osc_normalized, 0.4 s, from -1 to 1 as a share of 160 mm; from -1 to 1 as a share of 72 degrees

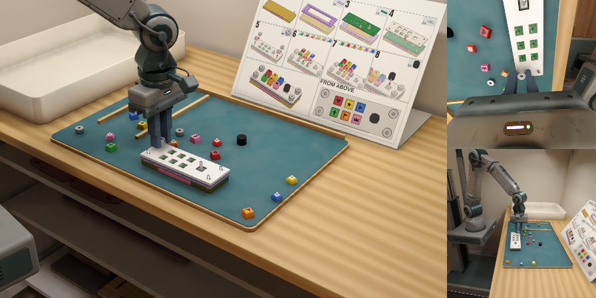R 444 -151 832, 0 1 -100, -99 -13 0, 17. Camera -167 -991 1428, 58 63 -52, 73 -68 0

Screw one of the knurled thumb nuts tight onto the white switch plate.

[0.000, 0.000, 0.000, -0.003, 0.008, -0.714, 0.76]
